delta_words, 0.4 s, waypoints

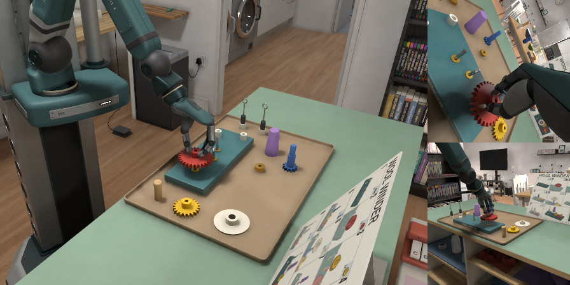R -20 548 866, -3 97 -25, 98 -2 -19, 15, tips 15 27 125, 21 57 125, 4 57 126. Camera 640, 2 52 86, 100 -4 0

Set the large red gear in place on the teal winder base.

R down 8 tipaway 0 close 15t501521494i499488495m501492497
